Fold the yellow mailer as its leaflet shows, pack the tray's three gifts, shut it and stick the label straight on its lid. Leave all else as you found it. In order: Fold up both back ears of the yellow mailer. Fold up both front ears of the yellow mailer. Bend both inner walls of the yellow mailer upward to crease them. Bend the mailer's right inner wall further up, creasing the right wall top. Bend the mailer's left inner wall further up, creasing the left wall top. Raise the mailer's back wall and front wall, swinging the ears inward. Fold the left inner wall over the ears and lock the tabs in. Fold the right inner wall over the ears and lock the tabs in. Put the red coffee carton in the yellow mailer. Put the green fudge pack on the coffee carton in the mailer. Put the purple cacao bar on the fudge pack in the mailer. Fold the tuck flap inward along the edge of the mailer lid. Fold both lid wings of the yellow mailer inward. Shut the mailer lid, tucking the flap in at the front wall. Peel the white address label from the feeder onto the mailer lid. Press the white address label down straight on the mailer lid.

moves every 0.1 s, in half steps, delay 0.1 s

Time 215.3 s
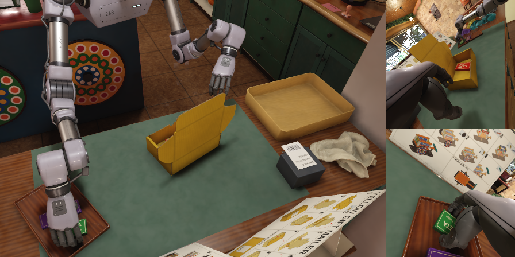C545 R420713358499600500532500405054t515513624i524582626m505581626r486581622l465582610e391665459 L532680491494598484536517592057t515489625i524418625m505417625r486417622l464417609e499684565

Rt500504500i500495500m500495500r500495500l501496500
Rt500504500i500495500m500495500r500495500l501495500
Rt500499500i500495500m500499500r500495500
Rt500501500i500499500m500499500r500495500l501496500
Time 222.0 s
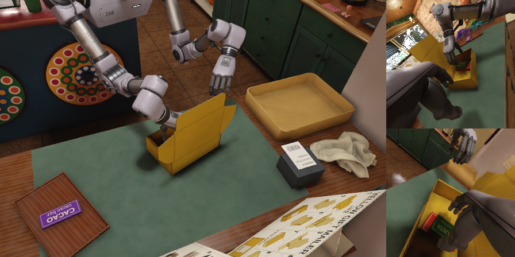C545 R492694441500600499591501542068t515505624i524588625m505589625r486588621l463589609e432673491 L532680491494598484536517592057t515489625i524418625m505417625r486417622l464417609e499684565

R411472452500508500500
R405488441501516501500
R406498436501522501500
R408502435500524500500
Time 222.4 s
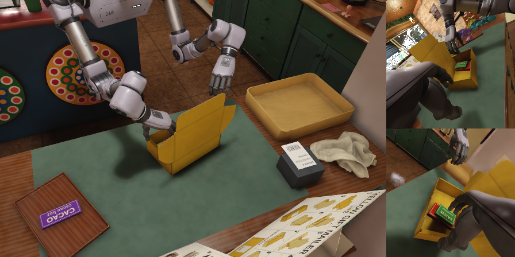C545 R474689431500600499594500534068t515505624i524588625m505589625r486588621l463589609e413677480 L532680491494598484536517592057t515489625i524418625m505417625r486417622l464417609e500684565

R415502439500526500500
R424502441500530500500
R438504443500534500500
R451506444500538500500
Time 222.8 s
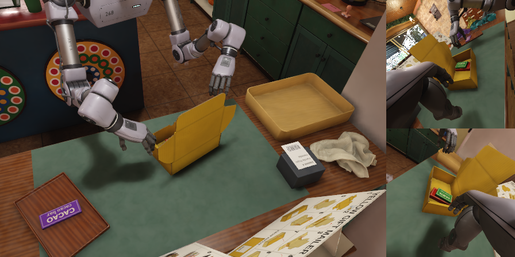C545 R457689418500600499599501515068t515505624i524588625m505589625r486588621l463588609e393676472 L532680491494598484536517592057t515489625i524418625m505417625r486417622l464417609e500684565

R461508448500538500500
R461508448499540499500
R461508448499540499500
R461506448500540500500
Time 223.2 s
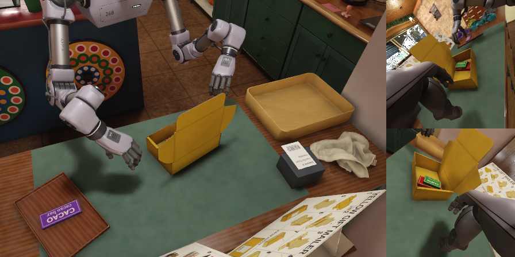C545 R448691407500600500599500487068t515505624i524588625m505589625r486588621l463588609e384675470 L532680491494598484536517592057t515489625i524418625m505417625r486417622l464417609e500684565

R456508447500540500500
R451510447500540500500
R437510445499540501500
R429510444497538500500
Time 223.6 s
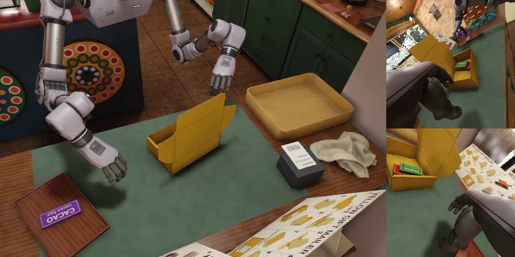C545 R438692396500600501591500459068t515505624i524588625m505589625r486588621l463588609e375672468 L532680491494598484536517592057t515489625i524418625m505417625r486417622l464417609e500684565

R424512441497540500500
R424512444500540500500
R424512444500538500500
R424512441500538500500
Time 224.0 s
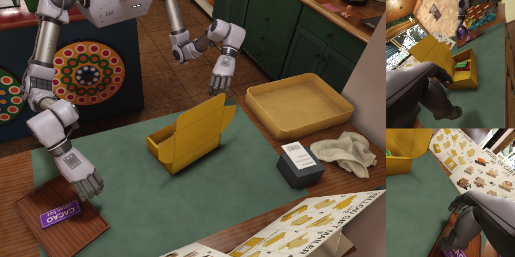C545 R423695384500600500576500435068t515505624i524588625m505589625r486588621l463588609e364668466 L532680491494598484536517592057t515489625i524418625m505417625r486417622l464417609e500684565

R424510441499540501500
R425510443499540501500
R440510456497530500500
R468504476497516500500
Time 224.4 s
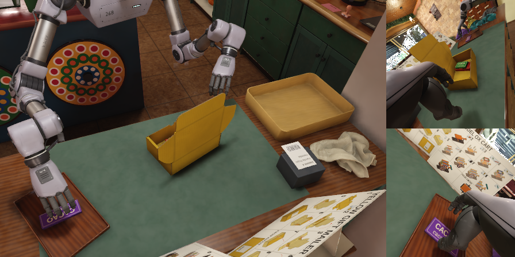C545 R407697372500600500555500416068t515505624i524588625m505589625r486588621l463588609e360664464 L532680491494598484536517592057t515489625i524418625m505417625r486417622l464417609e500684565

hold
R503500500500500500500
hold
hold
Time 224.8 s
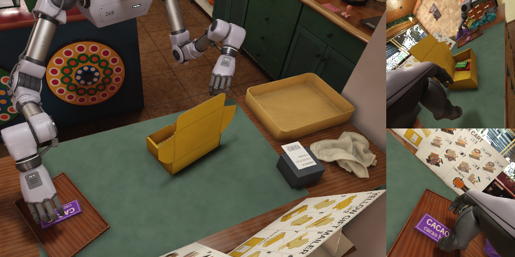C545 R405697370500600500551500414068t515505624i524588625m505589625r486588621l463588609e360664464 L532680491494598484536517592057t515489625i524418625m505417625r486417622l464417609e499684565

R502530504501500501500
R502560507
R502572507
R500558503500502500500
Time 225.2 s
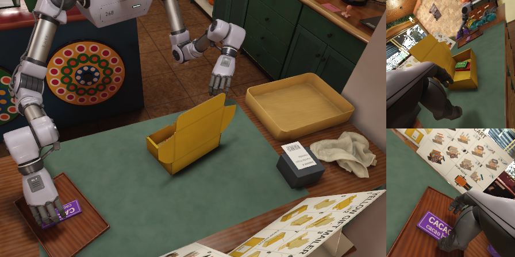C545 R405705371500600500551501414068t515505624i524588625m505589625r486588621l463588609e362667466 L532680491494599484536517592057t515489625i524418625m505417625r486417622l464417609e499684565

R500542500
R500530500
hold
R500504500
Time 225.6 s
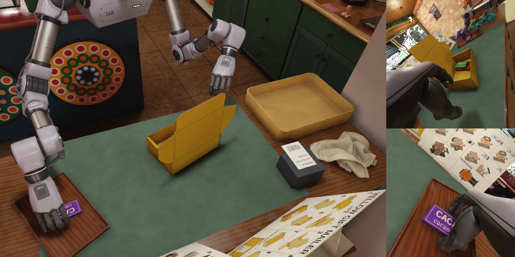C545 R405713371500600500551500414068t515505624i524588625m505588625r486588621l463588609e364669468 L532680491494598484536517592057t515489625i524418625m505417625r486417622l464417609e499684565

hold
hold
Rt500505500i500496500m500497500r500496500l501497500
Rt500506500i499494500m500495500r500495500l501495500
Rt500506500i499494500r500495500l501496500
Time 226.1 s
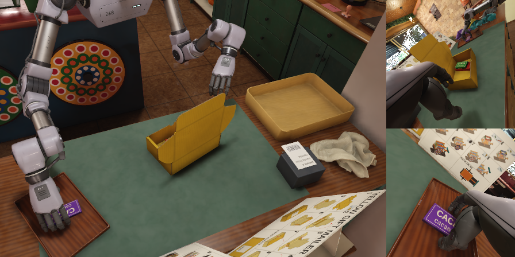C545 R405713371500600500551500414062t515509624i524585625m505586625r486585621l464585610e364669468 L532680491494598484536517592057t515489625i524418625m505417625r486417622l464417609e499684565

Rt500505500i499495500m500495500r500495500l501496500
Rt500504500i499495500m500495500r500495500l501496500
Rt500504500i500495500m500495500r500495500l501496500
Rt500504500i500495500m500496500r500495500l501496500
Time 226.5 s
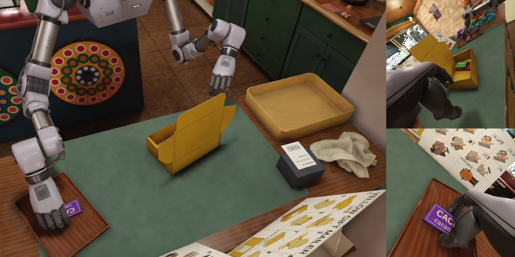C545 R405713371500600500551500414051t515514624i523580625m505580625r486579621l465580610e364669468 L532680491494598484536517592057t515489625i524418625m505417625r486417622l464417609e499684565

Rt500504500i500495500m500496500r500495500l501496500
Rt500499500i500495500m500496500r500501500l501496500
Ri500500501m500499500r500501500l501496500
Rt500508499i500497500r500499500
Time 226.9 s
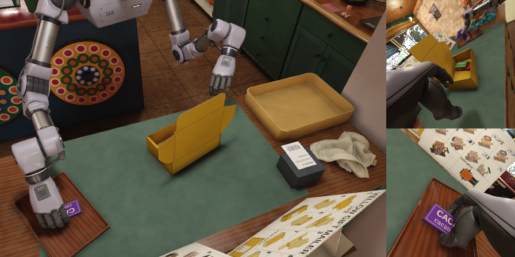C545 R405713371500600500551500414049t515513624i523577626m505576625r487577621l466574610e364669468 L532680491494598484536517592057t515489625i524418625m505417625r486417622l464417609e499684565

Rt501517498i500494499m500499500
Rt501522496i499490498m500496499r500498500
Rm500495499r500497500
Rt501520496i499488498m500493498l500498500
hold
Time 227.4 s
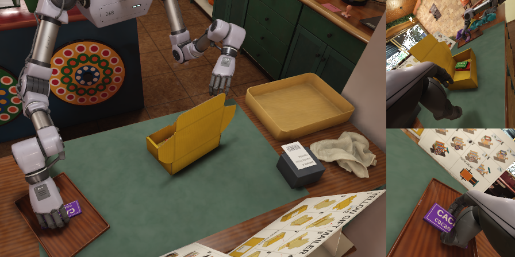C545 R405713371500600500551500414045t515517624i523577625m505577625r487576621l467571610e364669468 L532680491494598484536517592057t515489625i524418625m505417625r486417622l464417609e499684565

Rm500493499r500496499
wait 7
R499490501
R500468503
R516446512500490500500
R545436530500476500500
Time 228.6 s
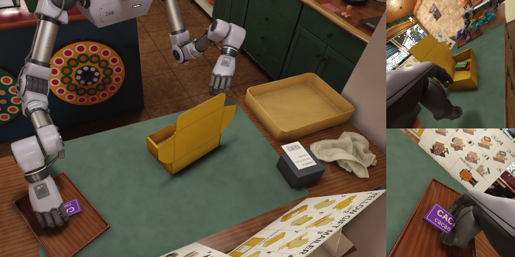C545 R405709372500600500551500414045t515517624i523577625m505577625r487576621l467571610e362667467 L532680491494599484536517592057t515489625i524418625m505417625r486417622l464417609e499684565

R567444548500466500500
R576460556500462500500
R578470557501460499500
R576474556501460499500
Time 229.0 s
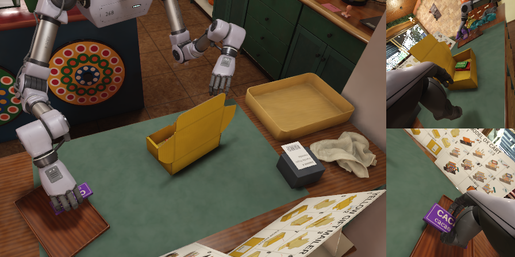C545 R419699381499600500570500429045t515517624i523577625m505577625r487576621l467571610e365669468 L532680491494599484536517592057t515489625i524418625m505417625r486417622l464417609e499684565

R579476556501460499500
R578478557501460499500
R573478556500460500500
R568480553500460500500
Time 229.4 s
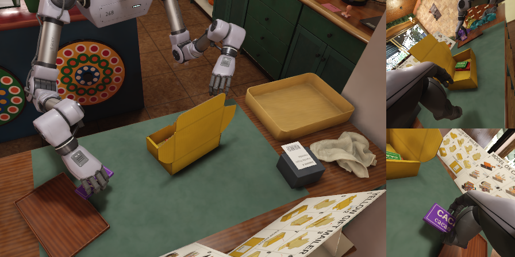C545 R434694393500600500588500452045t515517624i523577625m505577625r487576621l467571610e374673469 L532680491494599484536517592057t515489625i524418625m505417625r486417622l464417609e499684565

R560482552501460499500
R548488552501460499500
R541490550501460501500
R538492551501462501500
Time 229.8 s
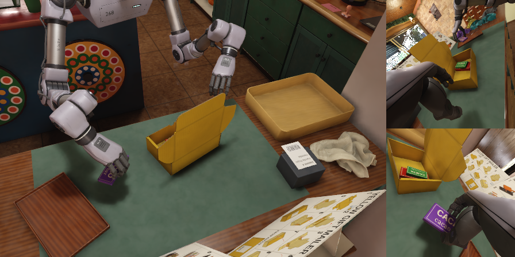C545 R446691404500600500598500479045t515517624i523577625m505577625r487576621l467571610e384675470 L532680491494599484536517592057t515489625i524418625m505417625r486417622l464417609e499684565

R541492550501462499500
R539492552501460499500
R542494552500460500500
R549496550500464500500
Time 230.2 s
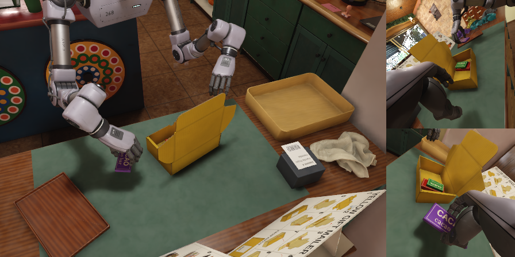C545 R454689415500600500600500508045t515517624i523577625m505577625r487576621l467571610e393676472 L532680491494599484536517592057t515489625i524418625m505417625r486417622l464417609e499684565

R562498554501468501500
R579500559503472500500
R591502561500474500500
R596502563500474500500
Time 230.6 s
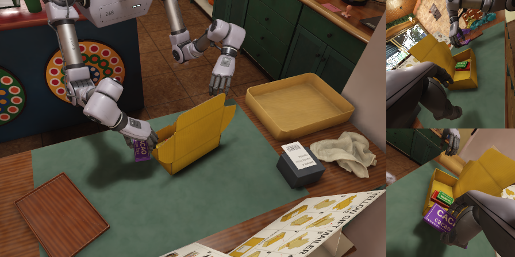C545 R471689429500600500595500532045t515517624i523577625m505577625r487576621l467571610e413677479 L532680491494599484536517592057t515489625i524418625m505417625r486417622l464417609e499684565

R595508556500480500500
R594520545500488500500
R586532533
R568544521
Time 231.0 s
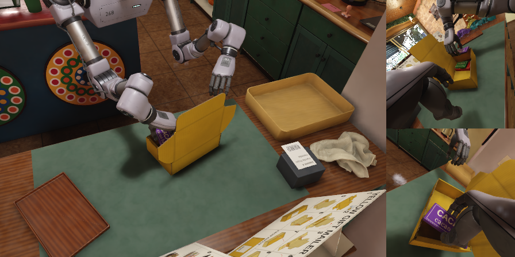C545 R488692438500600500591500542045t515517624i523577625m505577625r487576621l467571610e431673489 L532680491494599484536517592057t515489625i524418625m505417625r486417622l464417609e499684565

R539548508500500500500
R516546501
R501538499
R499528499t502520496m500493498r500497500
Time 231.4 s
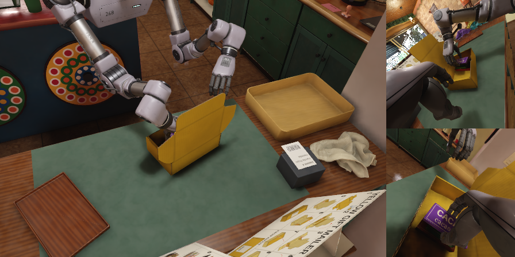C545 R495702440499600501591500542045t515517624i523577625m505577625r487576621l467571610e433673491 L532680491494598484536517592057t515489625i524418625m505417625r486417622l464417609e499684565

R500518500
R500508500
hold
hold
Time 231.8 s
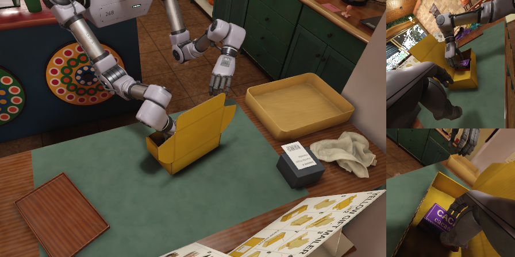C545 R495705440500600500591500542045t515517624i523577625m505577625r487576622l467571610e432673492 L532680491494598484536517592057t515489625i524418625m505417625r486417622l464417609e499684565

Rt501510499i500494499m500497499r500499500 L499504504502488510500
Rt500499500i500499500m500499500r500499500 L499506507501478520500
Ri500501500m500501500r500501500l500501500 L498508509501472525500
L498508509501472525500
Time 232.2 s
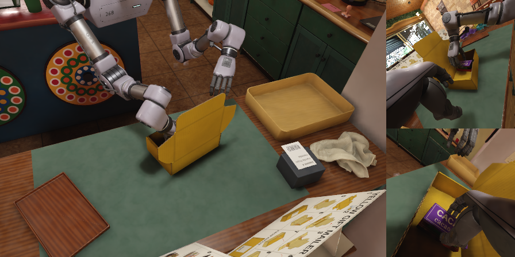C545 R495705440500600500591500542048t515514624i523577625m505577625r487576622l467571610e432673492 L531681492485597483522520596057t515489625i524418625m505417625r486417622l464417609e500685570

Rt500501500i500501500m500501500r500502500l500502500 L496510510501470525500
R499496501t500499500i500501500m500502500r500502500l500502500 L496510510503472524500
R499464501t500495500i500505500m500505500r500505500l499505500 L496510510503472524500
R496434502t500495500i501505500m500505500r500505500l498508500 L498510509501472523500
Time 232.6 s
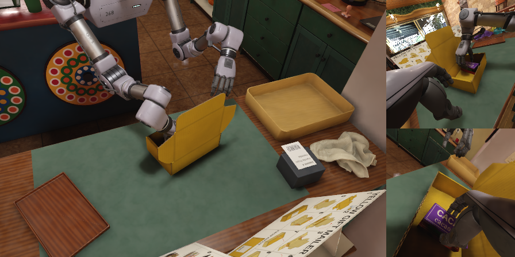C545 R495700440500600500591500542055t515512624i524581625m505581625r486581622l466576610e433673491 L530683494470593480495520598057t515489625i524418625m505417625r486417622l464417609e499687577

R485430502500498497500t500497500l498509500 L498508509500470524500
R469450504500498492500i500501500r500502500 L496510510501472525500
R451460512499496483500 L495510512501472525500
R440462521500492476500 L496510510503472524500
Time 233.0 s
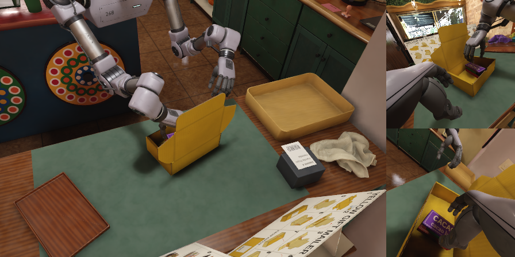C545 R489690441506600499590495543059t515510624i524583625m505583625r486583622l464583610e429675491 L529685496460588474475517595057t515489625i524418625m505417625r486417622l464417609e497688584

R433460529499490472500 L496510510503472524500
R431460529499490469500 L495510509503472524500
R433460529500488470500 L495510512503470524500
R433460529500488470500 L495512512501470525500
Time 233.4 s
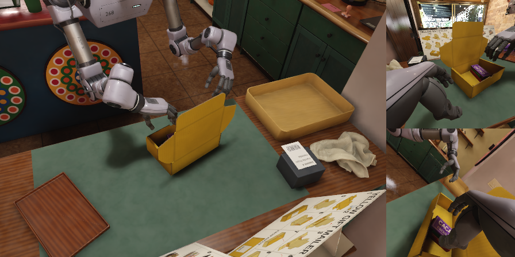C545 R475680447529596499583475551059t515510624i524583625m505583625r486584622l464583610e408683489 L528687498450579465450507587057t515489625i524418625m505417625r486417622l464417609e493689589

R433460529499488469500 L496512510501472525500
R438464527502490472500 L495510509501472523500
R460476517502494483500 L493510510501472523500
R486492506501498493500 L495510509501474523500
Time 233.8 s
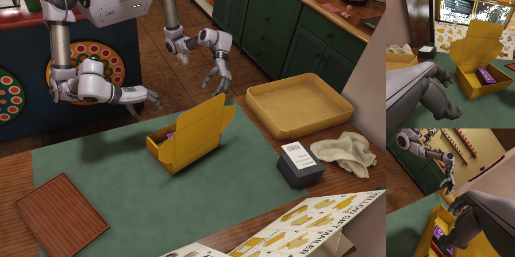C545 R465674452543590500575464555059t515510624i524583625m505583625r486584622l464583610e379682483 L526689499445570455434496575057t515489625i524418625m505417625r486417622l464417609e488690594

L502506507502482515500
hold
L499500499
hold
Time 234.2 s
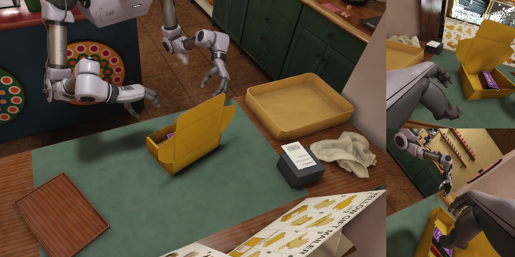C545 R465674452544590501575463555059t515510624i524583625m505583625r486584622l464583610e378682483 L526689500444568452430492571057t515489625i524418625m505417625r486417622l464417609e486690595

B501499500
B508495500
B520486500
B534477500
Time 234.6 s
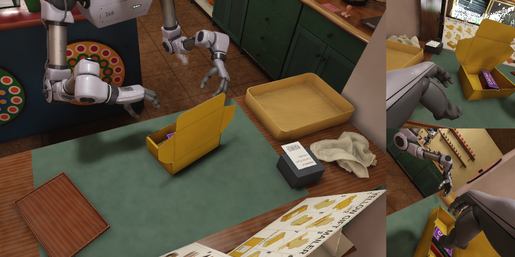C545 R466675449544590501575463555059t515510624i524583625m505583625r486584622l464583610e379682479 L526689497444568453430492571057t515489625i524418625m505417625r486417622l464417609e486690591

R501496490 B543471500
B544471500
B538475500
B525483500
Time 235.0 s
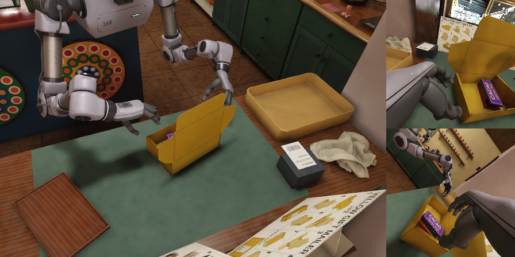C545 R468674427544590500575463555059t515510624i524583625m505583625r486584622l464583610e380682458 L528689474444568452430493571057t515489625i524418625m505417625r486417622l464417609e488690571

B512492500
L499502507
hold
hold
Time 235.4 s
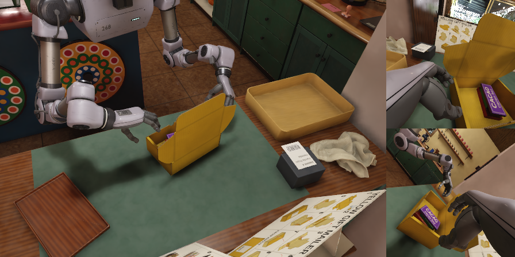C545 R468674424544590501575463555059t515510624i524583625m505583625r486584622l464583610e381682455 L529689472444568453430492571057t515489625i524418625m505417625r486417622l464417609e488690567

hold
hold
hold
hold
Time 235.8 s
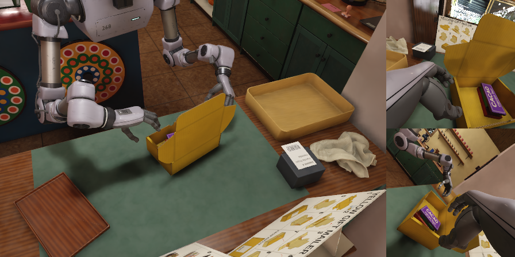C545 R468674424544590501575463555059t515510624i524583625m505583625r486584622l464583610e381682455 L529689472444568453430493571057t515489625i524418625m505417625r486417622l464417609e488690568

hold
R504488490514498502500t500501500i500499500m500499500r500499500 L474516481
R509478481529496507500 L449530467
R509470470536494508500 L455534467
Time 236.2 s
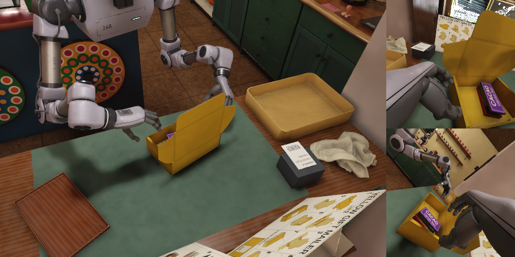C545 R469672423542590510575459552058t515510624i524583625m505583625r486583622l464583610e382680450 L524692469444568452430493571057t515489625i524418625m505417625r486417622l464417609e478691560

R510470471536494508500 L482530487
R515472478537494507500 L504528504
R513472480539496508500 L503526506
R509472476537496510500 L497518500
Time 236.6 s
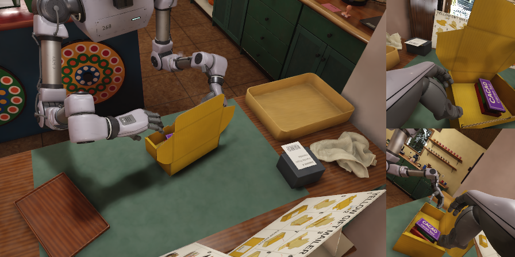C545 R471665418535585539576450542057t515511624i524583625m505583625r486583622l464583610e388674441 L522697467444568452430493571058t520491625i524418625m505418625r486417622l464417609e474691559

R509474476536494508500 Lt495499500
R510474477536494508500
R510474477536496508500 Lt492498499
R516478477533500511500 Lt490497499
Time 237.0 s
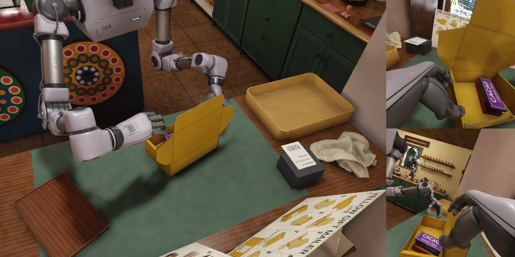C545 R473660414529576558577445533057t515511624i524583625m505583625r486583622l464583610e395668434 L522697467444568452430492571058t521491624i524418625m505418625r486417622l464417609e474691559

R520486478530506514500 Lt489497499
R526490480529512518500 Lt488496500
R529494480526514521500 L499510501500500497500t487496500
R532494480525516523500
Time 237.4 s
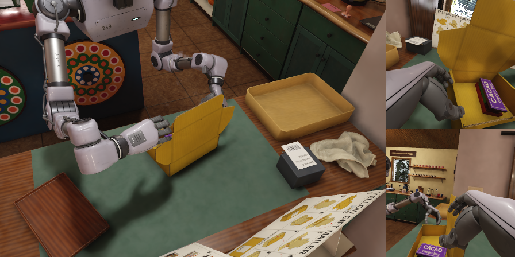C545 R478657410525565572585450516057t515511624i524583625m505583625r486583622l464583610e402665432 L522697467444568452430492571058t520491624i524417625m505418625r486417622l464417609e474691559

R533496481525516523500 Lt486495499
R533494481525516523500
R532494486524514522500 Lt485494499
R535496500515510516500 Lt485494499
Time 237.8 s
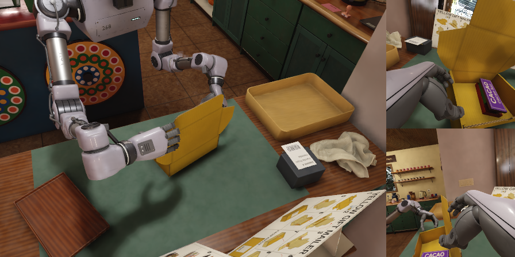C545 R485655406523555580593464499056t515511624i524581625m505583625r486583622l464583610e408663431 L522697467444567452430492571058t518491624i524417625m505418625r486417622l464417609e474691559

R543498518506504508500 Lt485493498
R548500533500498503500i500504500
R549500542496496502500
R549500544493494499500i501506500 Lt503501501
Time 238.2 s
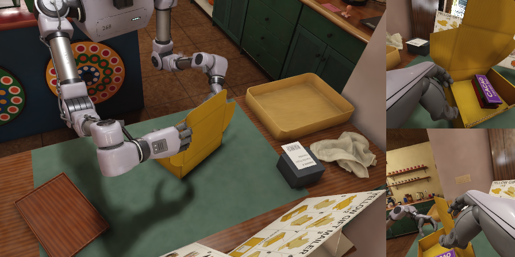C545 R494655411521554581595468497056t515511624i524581625m505581624r486583622l464583610e417663434 L523697467445568451429494571052t504485623i524418625m505418625r486417622l464417609e474691560

R544502543493494499500m500502501 L492516503t510504502
R528504531i500501500 Lt509504501i500498501
Rm500504501r500499501 Lt505502500i500497501m500495502
Li500496501m500493502
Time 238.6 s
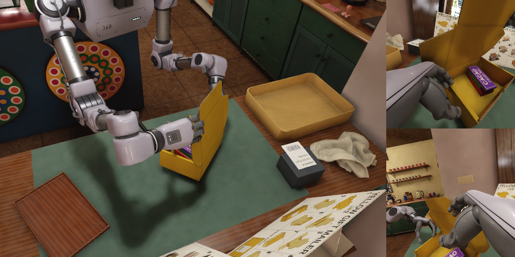C545 R500653415521557579594466499056t515511624i524583625m505580624r486584621l464583610e422663437 L523697467446569451429495570053t514489624i523420625m505422624r486417622l464417609e474691561

Rm500505501 Li500495501m500493502
Lm500492502
R499516510503494503500m500506502r500498502 Li500495500m500491502
R496518504506494503500i500501501 Li501494500m500490502
R494522500509496502500m500507502
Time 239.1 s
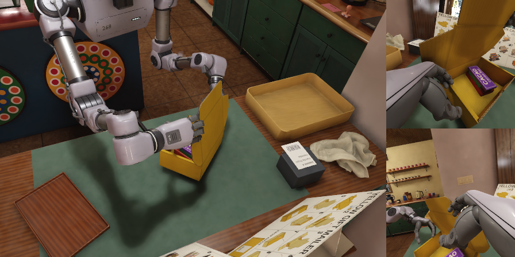C545 R500654414522556580594465499057t515511624i524584625m505581625r486585621l464583610e422663437 L523697467447569451429495570054t515489624i524419625m505421624r486417622l464417609e473691561

R493522499509496502500i500499500r500497501 Lm500489502
R493522499507494501500m500507501 Li500495501
R493522496508494500500r500495501 Lm500489503
R493522493508496500500
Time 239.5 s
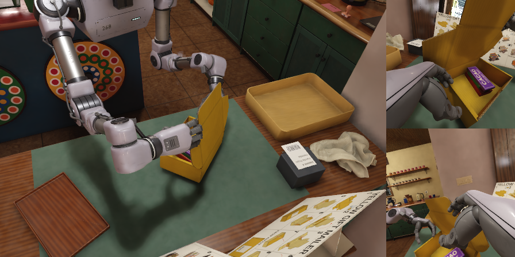C545 R499656412522553582593464498057t515511624i524583626m505582626r486585622l464583610e420662435 L522697467446568451429495570056t515489624i524417626m505419625r486417622l464417609e473691560

R493522493508496500500m500507500r501494501
R494520495508496500500
R494518495507496501500
R494516495507496501500r501493500 Li500499499m500491502
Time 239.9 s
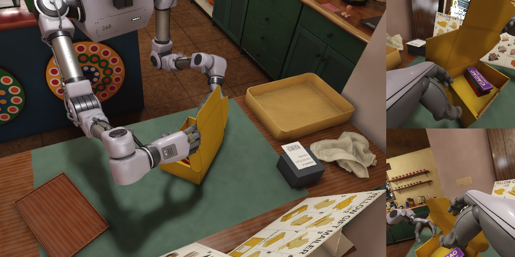C545 R498659409523548585593463496057t515511624i524583626m505583626r486585622l464583610e419661433 L522697467446568451429495571058t515489624i524415626m505417625r486417622l464417609e473691560

R491512498506496500500
R473504503 Li500501499
R458496508499498499500r501492499
R461500505486496495500 Li500503500m500492503
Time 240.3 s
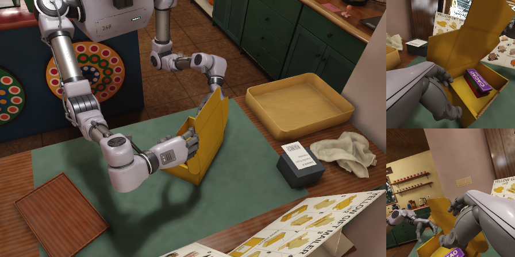C545 R493660408522545586592462496059t515511624i524583626m505586626r486581622l464584610e416662433 L522697467446568451430495571060t515489624i524413625m505415624r486417622l464417609e473691560

R477508501474494490500m500500499r500499499
R490512499467492486500m500496499r500504500 Li500505500m500494504
R492514500465492485500m500495500r500505500l500499500 Li499506500
R490514499464492486500 Lm500494503
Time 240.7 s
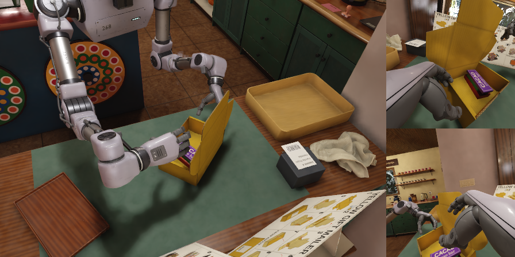C545 R490662408523559578589456507059t515511624i524583626m505585625r486581622l464584610e414663433 L522697467446568451430495571059t515489624i524413626m505416625r486417622l464417609e474691560

R490514499464492486500 Li499507499
R490514499465492485500 Li499508499
R490516499465492485500 Li499509499
R489516501464494483500 Li499509500
